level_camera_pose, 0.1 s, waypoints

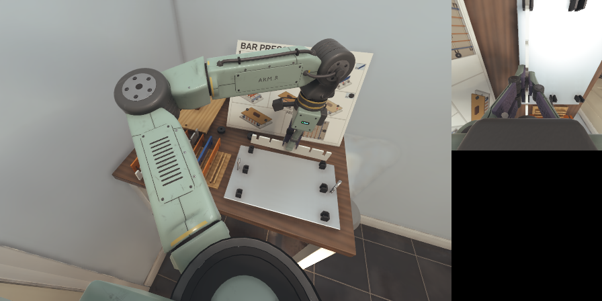R 196 415 379, -5 100 1, -28 0 -96, 4. Base. Head 14 50. Camera 1343, 0 76 65, 100 0 0
R549604345495600501472500404004 B500500500 E500500

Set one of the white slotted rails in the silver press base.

R549606344496600501472500404000 B499500500 E501500
